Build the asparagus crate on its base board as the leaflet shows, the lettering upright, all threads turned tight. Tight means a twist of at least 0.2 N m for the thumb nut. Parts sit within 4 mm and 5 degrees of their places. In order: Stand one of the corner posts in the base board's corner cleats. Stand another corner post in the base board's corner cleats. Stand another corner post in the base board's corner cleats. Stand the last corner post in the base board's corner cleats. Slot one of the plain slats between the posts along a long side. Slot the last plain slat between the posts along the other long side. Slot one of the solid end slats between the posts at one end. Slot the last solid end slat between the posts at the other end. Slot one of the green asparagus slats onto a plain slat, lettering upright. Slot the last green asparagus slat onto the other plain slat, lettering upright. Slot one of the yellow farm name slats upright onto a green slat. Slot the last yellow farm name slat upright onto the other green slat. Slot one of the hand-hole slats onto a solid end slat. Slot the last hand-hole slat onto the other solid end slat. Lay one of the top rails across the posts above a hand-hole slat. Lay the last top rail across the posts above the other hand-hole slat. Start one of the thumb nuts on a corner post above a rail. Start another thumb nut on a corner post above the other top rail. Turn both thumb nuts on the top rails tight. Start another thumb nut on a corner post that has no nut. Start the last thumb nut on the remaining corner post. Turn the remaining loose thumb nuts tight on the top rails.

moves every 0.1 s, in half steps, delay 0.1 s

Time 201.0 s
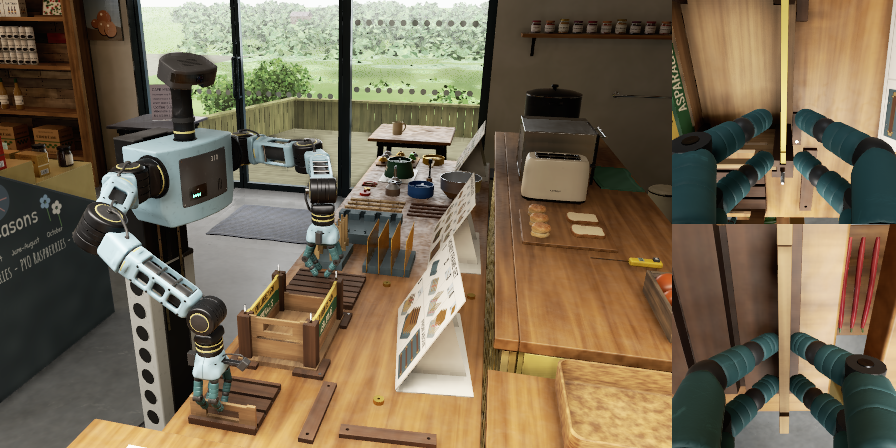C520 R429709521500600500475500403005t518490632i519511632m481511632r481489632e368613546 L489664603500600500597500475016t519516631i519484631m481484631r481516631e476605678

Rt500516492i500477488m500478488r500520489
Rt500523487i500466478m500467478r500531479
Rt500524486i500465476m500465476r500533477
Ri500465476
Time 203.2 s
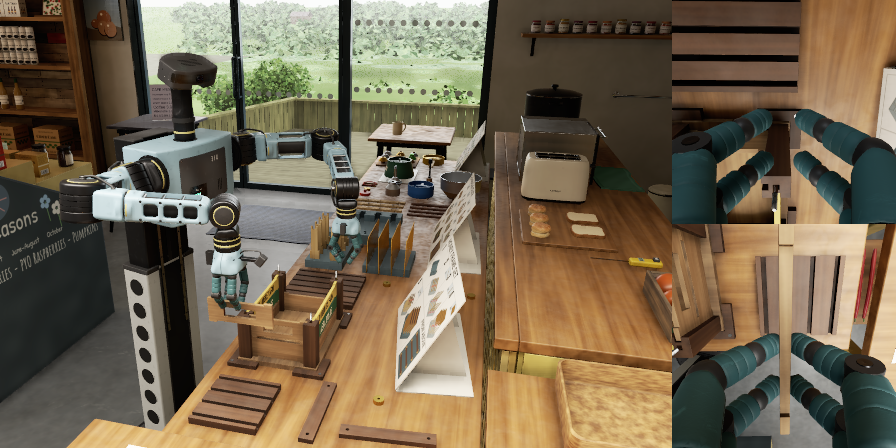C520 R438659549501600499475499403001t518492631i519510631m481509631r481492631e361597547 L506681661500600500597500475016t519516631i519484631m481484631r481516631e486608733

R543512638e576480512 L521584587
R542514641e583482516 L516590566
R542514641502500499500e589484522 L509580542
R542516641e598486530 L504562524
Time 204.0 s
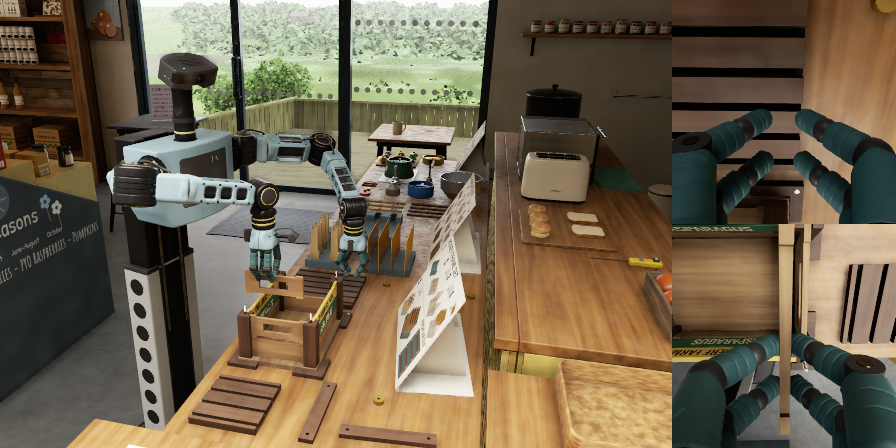C520 R453663593502600498475499403001t518492631i519510631m481509631r481492631e389591554 L511702679499600500597501475016t519516631i519484631m481484631r481516631e483615743

R541514639e601502571
R542516641e598504581
R542516641
R541518639502500496500
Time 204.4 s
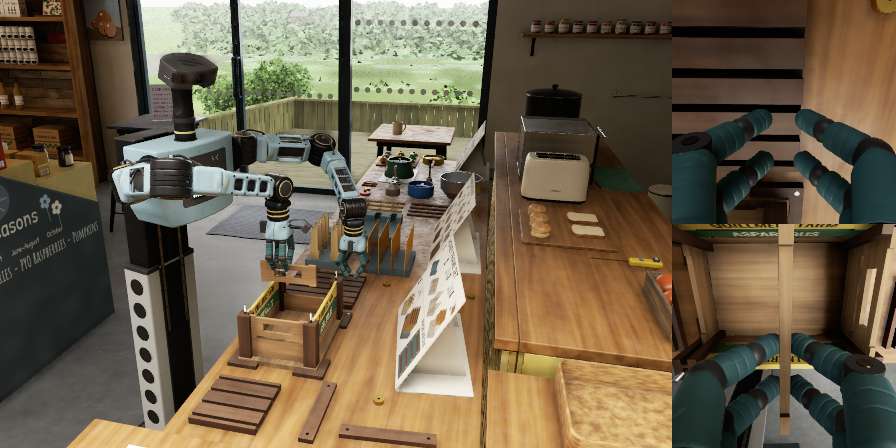C520 R461666615503600498475499403001t518492631i519509631m481509631r481492631e406590565 L511702679500600500597500475016t519516631i519484631m481484631r481516631e483615743

R539520633
R535524623
R527528597
R518526570
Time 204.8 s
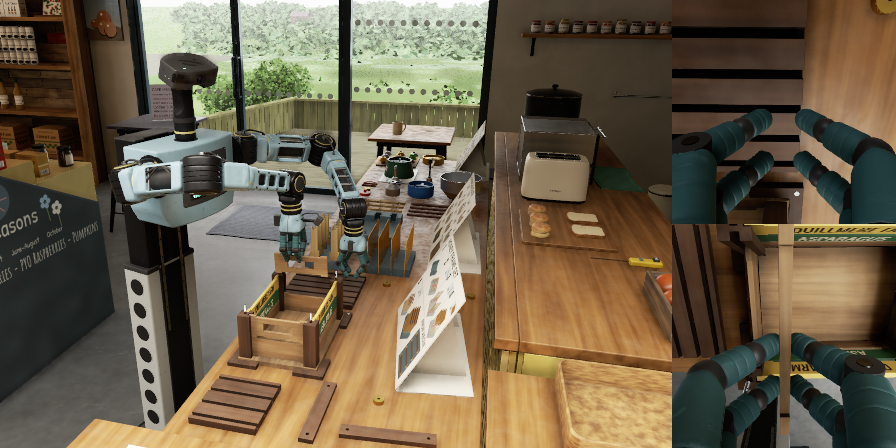C520 R468669636503600498475499403001t518492631i519509631m481509631r481492631e419593580 L511702679500600500597500475016t519516631i519484631m481484631r481516631e483615743

R508520540
R503510519
hold
hold
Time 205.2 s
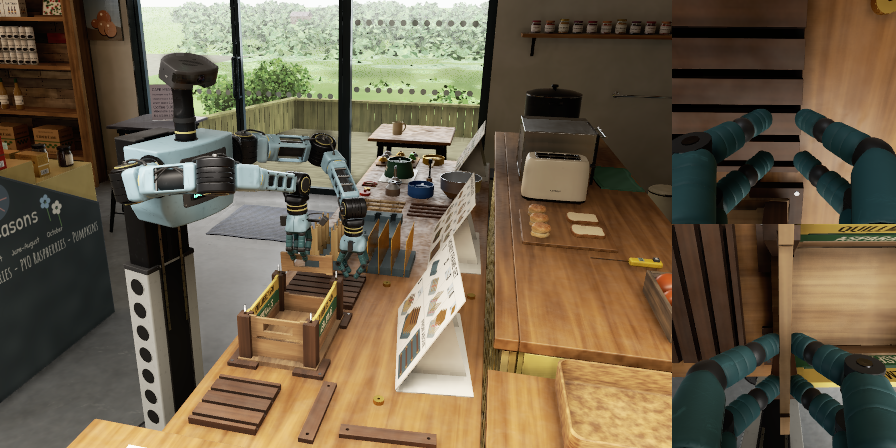C520 R471672645504600499475500403001t518492631i519509631m481509631r481492631e424596588 L511702679500600500597500475016t519516631i519484631m481484631r481516631e483615743

hold
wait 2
R496500498 L496498498
R495500496
L497498495
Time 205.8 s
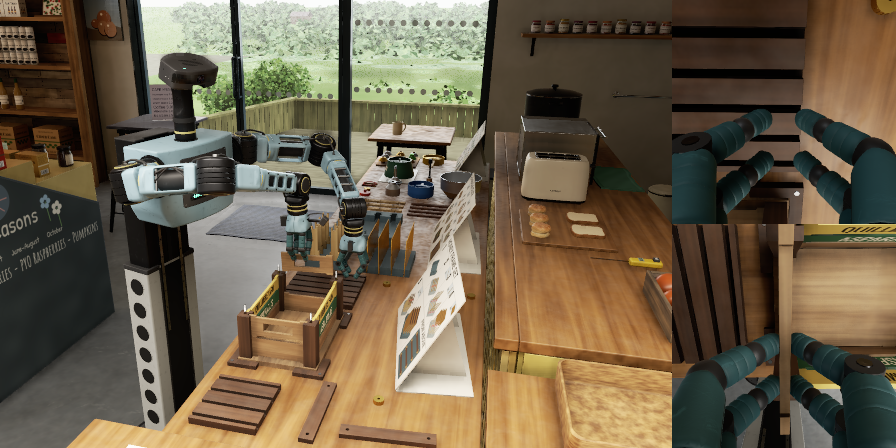C520 R471673646504600499475500403001t518492631i519509631m481509631r481492631e424596588 L511702679500600500597500475016t519516631i519484631m481484631r481516631e483615743

hold
hold
L497498499
hold
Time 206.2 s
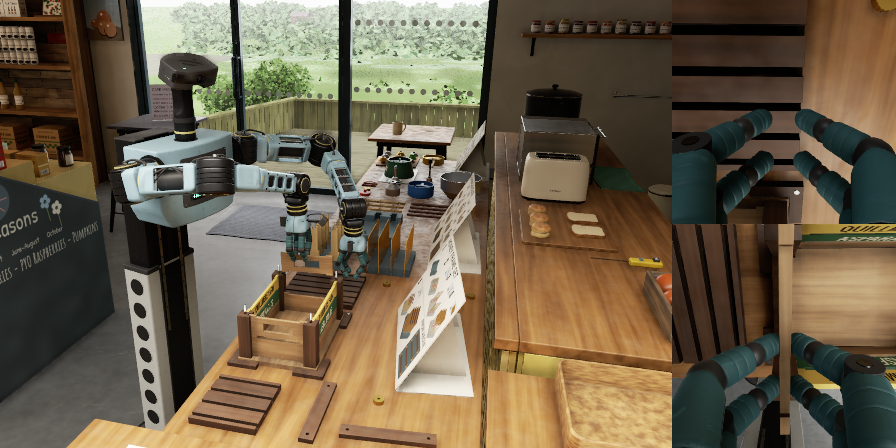C520 R471673645504600499475500403001t518492631i519509631m481509631r481492631e424596587 L511702678500600500597500475016t519516631i519484631m481484631r481516631e483615742

hold
R497500499499500498500
R497500499496498498500
R497502499495498496500
R496502501493498497500
R496504501495498496500
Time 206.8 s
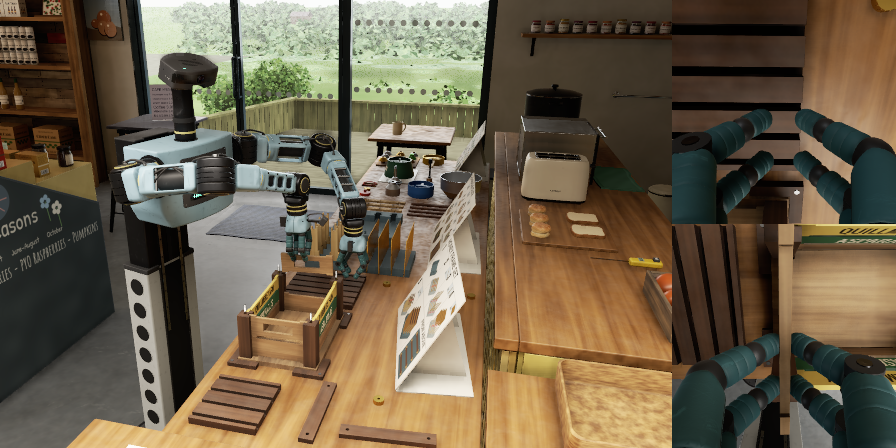C520 R471673645505600498476499403001t518492631i519509631m481509631r481492631e424596588 L511702678500600500597500475016t519516631i519484631m481484631r481516631e483615742

R496506498
R498506497
R498508497500500500500
R497506499
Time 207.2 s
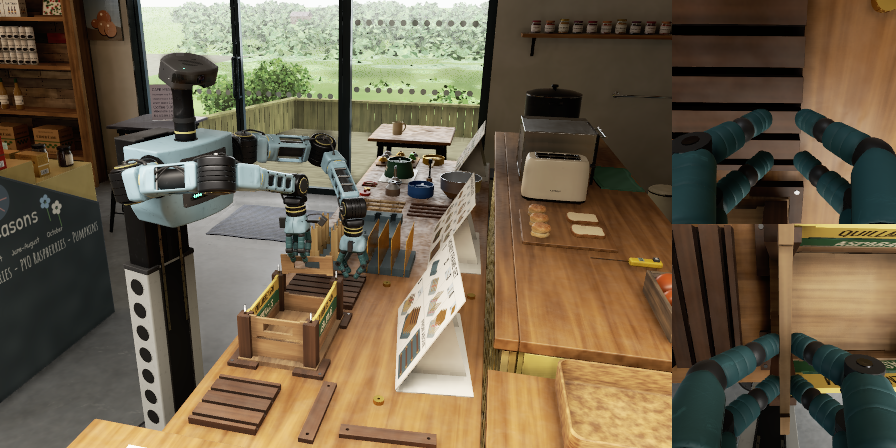C520 R471674645507600495477497403001t518492631i519509631m481509631r481492631e424596589 L511702678500600500597500475016t519516631i519484631m481484631r481516631e483615742

R496506501501500502500
R496504501502500503500
R497506499501500504500
R499510498502500506500
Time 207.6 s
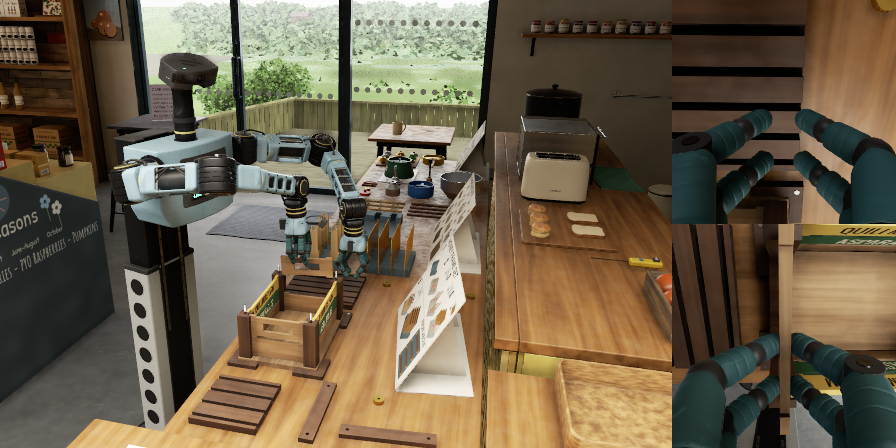C520 R471675645506600496477497403001t518492631i519509631m481509631r481492631e424596589 L511702678500600500597500475016t519516631i519484631m481484631r481516631e483615742

R499514498502500506500
R499512498t500521489i500465475r500532477
hold
R497502499
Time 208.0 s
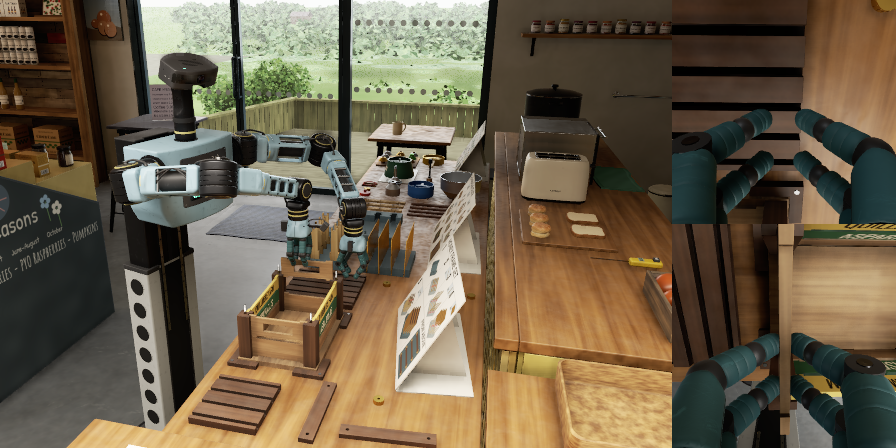C520 R471677645502600497477497403001t518492631i519509631m481509631r481492631e425598589 L511702678500600500597500475016t519516631i519484631m481484631r481516631e483615742

R497500499
hold
hold
R497518499
R499536498
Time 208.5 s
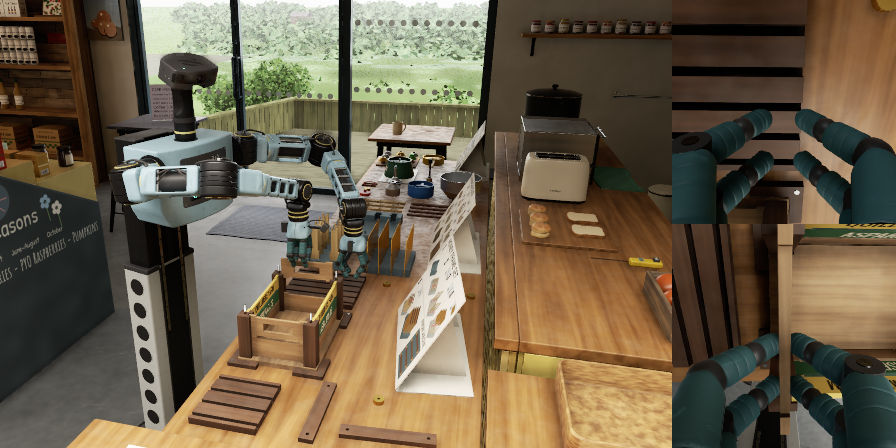C520 R471678645502600497477497403001t518492631i519509631m481509631r481492631e425599589 L511702678500600500597500475016t519516631i519484631m481484631r481516631e483615742

R499556498
R499562498
R497554499
R497542499
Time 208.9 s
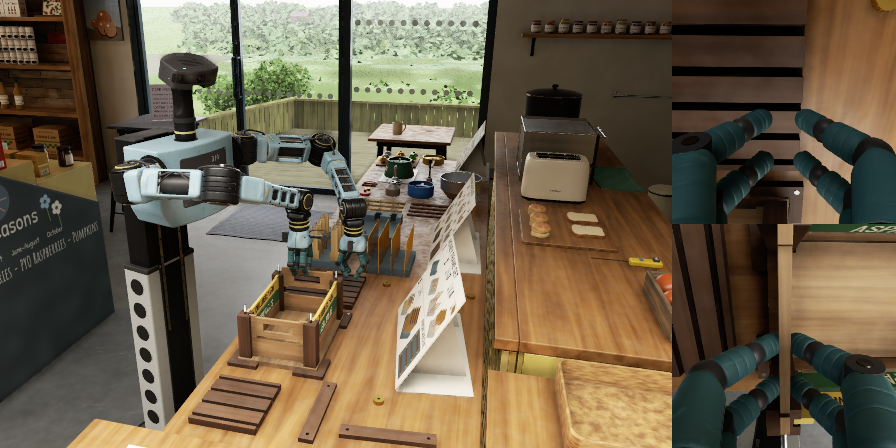C520 R471687645502600497477497403001t518492631i519509631m481509631r481492631e426603590 L511702678500600500597500475016t519516631i519484631m481484631r481516631e483615742

hold
hold
hold
R497500499
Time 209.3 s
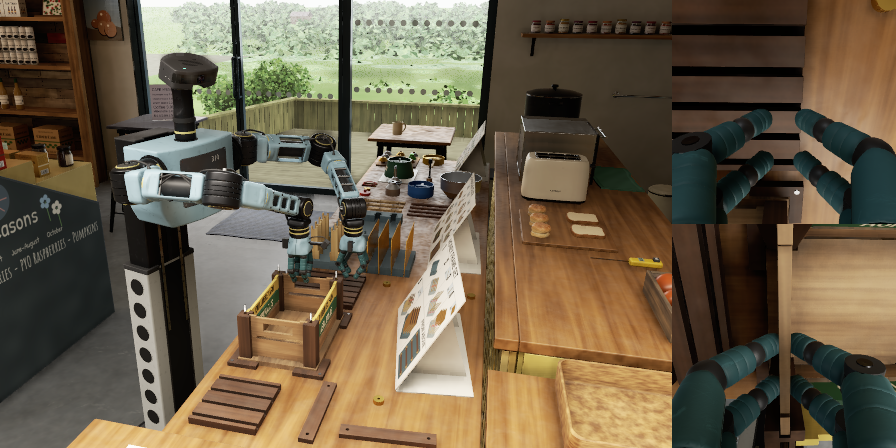C520 R471691645502600497477497403001t518492631i519509631m481509631r481492631e426606591 L511702678500600500597500475016t519516631i519484631m481484631r481516631e483615742

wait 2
Rt500511495i500480490m500481490r500518490
Rt500500499i500500499m500499500r500499500
Rt500498500i500502500m500502500r500498500
Rt500496500i500504500m500504500r500496500
Rt500494500i500505500m500506500r500495500
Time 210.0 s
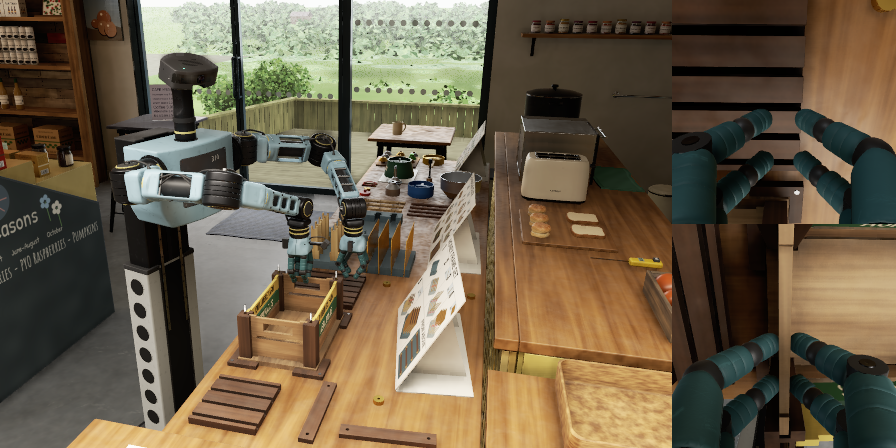C520 R471691645502600497477497403006t518489631i519512631m481511632r481489631e426606591 L511702678500600500597500475016t519516631i519484631m481484631r481516631e483615742

Rt500494500i500505500m500506500r500494500
Rt500497500i500503500m500503500r500497500
Rt500499500
R496490498
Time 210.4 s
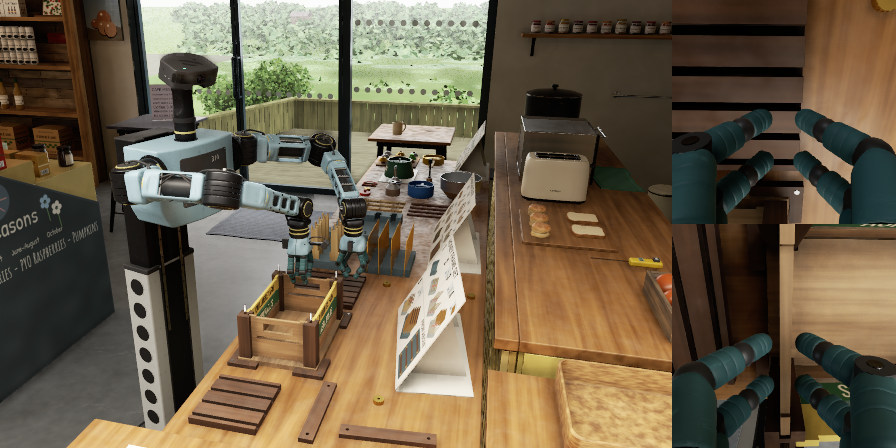C520 R471691645502600497477497403016t518484631i519516631m481516631r481484631e426606591 L511702678500600500597500475016t519516631i519484631m481484631r481516631e483615742

R496472498
R493446490t500488500i500512500m500512500r500488500
R489420476t500485500i500515500m500515500r500485500
R481418447
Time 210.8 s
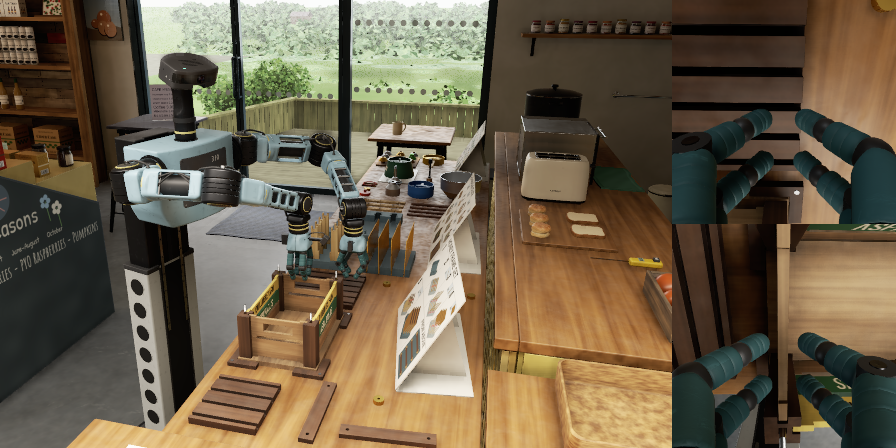C520 R471686644502600497477497403026t518479631i519521632m481521632r481480631e426604590 L511702678500600500597500475016t519516631i519484631m481484631r481516631e483615742

R471438414501500502500e457458425
R461466386e442466411
R455486369
R453496363 L497498499
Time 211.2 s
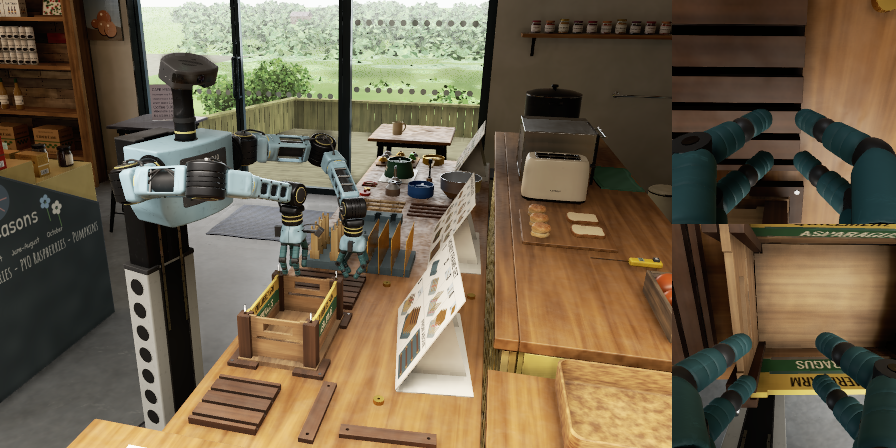C520 R467676631503600497477498403045t518469631i519531631m481531631r481469631e419596579 L511702678500600500597500475016t519516631i519484631m481484631r481516631e483615742

R452498361499500503500
R451500364
R451500364502500503500
R453502363
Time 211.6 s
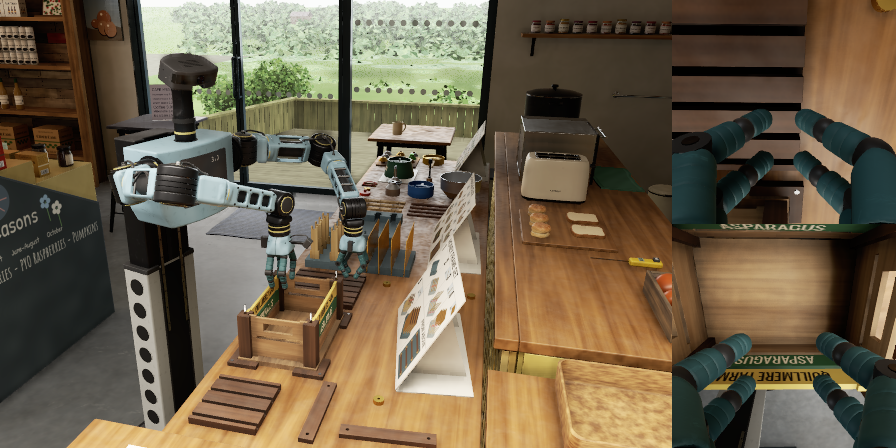C520 R459676609502600498477498403046t518469631i519531631m481531631r481469631e406594564 L511702678500600500597500475016t519516631i519484631m481484631r481516631e483615743

R452502361e404506440
R452502361e406506450
R450502362499500503500e406508457
R451502364e409512465
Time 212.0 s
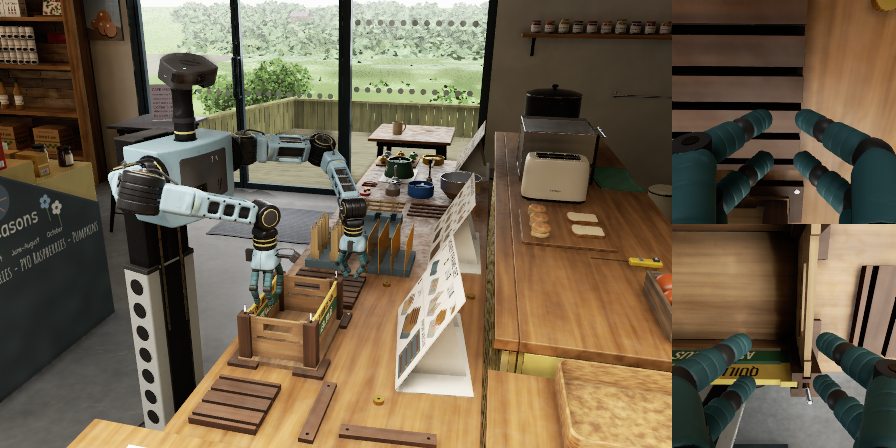C520 R452676587502600499477500403046t518469631i519531631m481531631r481469631e390595553 L511702678500600500597500475016t519516631i519484631m481484631r481516631e483615743

R451506364e416516472
R456528375499500503500e433522480
R464562397e459532486
R474596426e488536493
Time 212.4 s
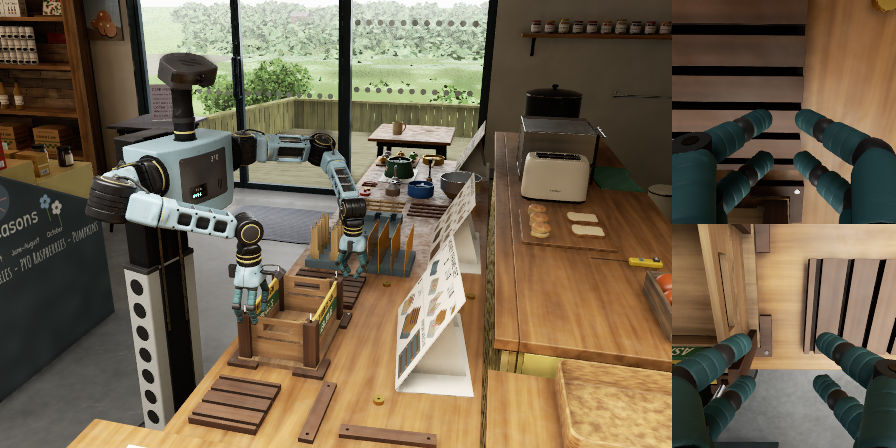C520 R445678565501600500477500403046t518469631i519531631m481531631r481469631e375598548 L511702678500600500597500475016t519516631i519484631m481484631r481516631e483615742

R483614454e511542498
R490610475e516552499
R495590489499500498500
R495560496
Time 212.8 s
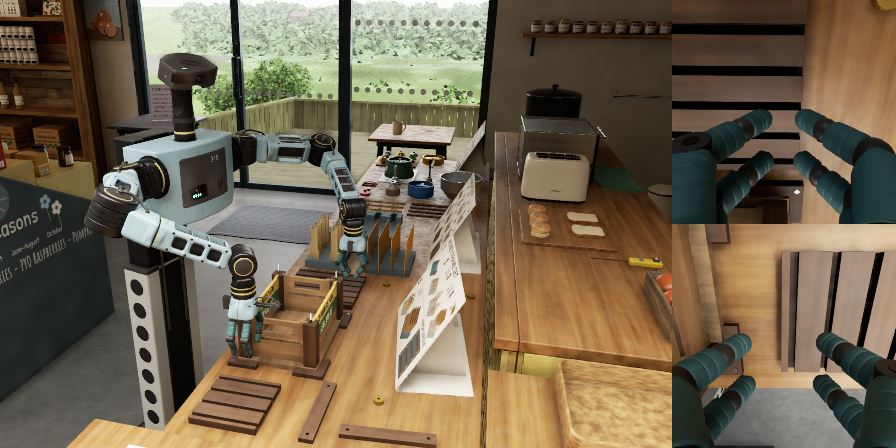C520 R442696557499600500477500403046t518469631i519531631m481531631r481469631e375604547 L511702678500600500597500475016t519516631i519484631m481484631r481516631e483615742

R496532501
hold
hold
hold
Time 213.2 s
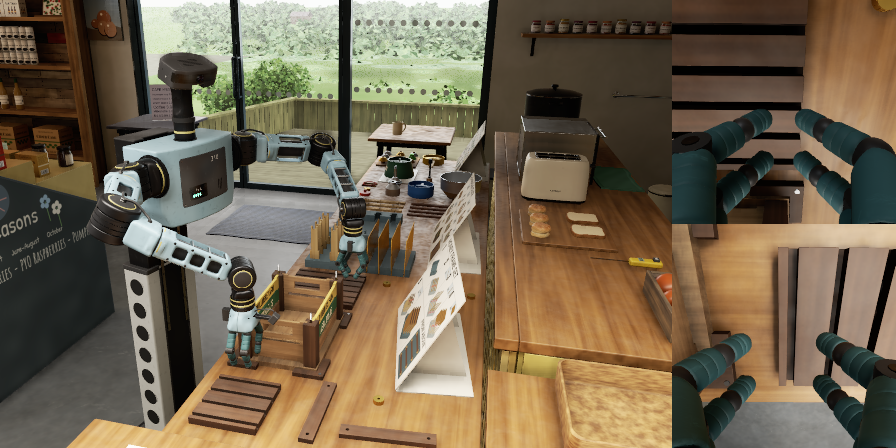C520 R442701557500600500477500403046t518469631i519531631m481531631r481469631e375609547 L511702678500600500597500475016t519516631i519484631m481484631r481516631e483615742

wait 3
R499500503
hold
hold
R500498500
hold
R498498501
hold
